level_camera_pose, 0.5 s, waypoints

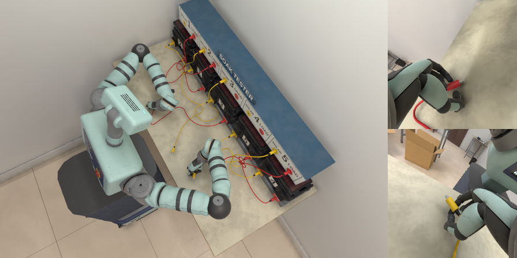R 34 1249 270, 8 97 -24, -95 0 -31, 0, tips 14 33 89, 18 43 90, 6 39 50. L -186 1264 640, 2 98 19, 100 0 -10, 12, tips 14 -22 90, 14 -57 92, 5 -36 62. Base. Camera 1265, 2 93 38, 100 -2 0
R508812317508597476405500469000t500500500i500500500m500500500 L453816410502598519600500490012t500500500i500500500m500500500 B500500500

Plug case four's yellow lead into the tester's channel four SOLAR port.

R511816310506596475403500475000t504522483i504478482m500498504 Lt499501500
